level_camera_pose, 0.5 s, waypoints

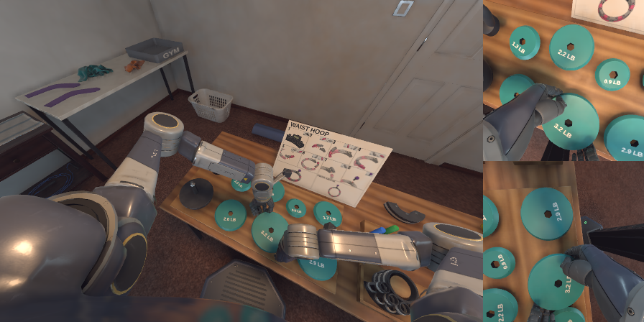R 144 634 154, -19 71 67, 26 70 -67, 19, tips 23 78 101, 22 111 122, 4 111 124, -13 112 120, -28 104 102. L 115 635 218, 38 71 -59, 33 -70 -63, 19, tips 23 -77 101, 22 -111 122, 4 -111 124, -13 -113 120, -28 -104 102. Base. Camera 735, 0 78 62, 100 0 0
R536659289481571567526570433019t500500500i500500500m500500500r500500500l500500500 L529659305538571441533430437019t500500500i500500500m500500500r500500500l500500500 B500500500

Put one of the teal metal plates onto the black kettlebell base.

R532656291480570569525571434004i499494502m500495501r499493502 L526656305538571440534429438003i499505502m500505501r500507502
